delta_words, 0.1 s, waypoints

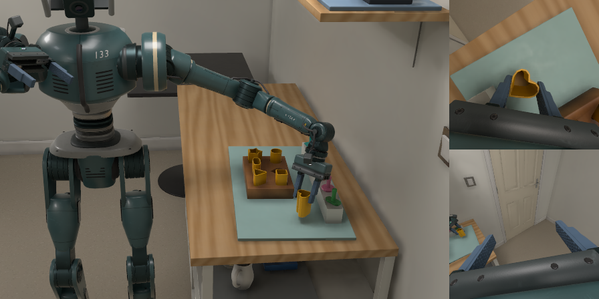R -401 450 1236, 78 32 -53, -48 -23 -85, 110. L 265 900 1470, -22 94 -26, -77 0 64, 44. Base. Camera 1797, 1 45 89, 100 -2 0

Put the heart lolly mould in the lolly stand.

R right 0 L left 1 up 24 away 15 ccw 18 close 4 B500500500
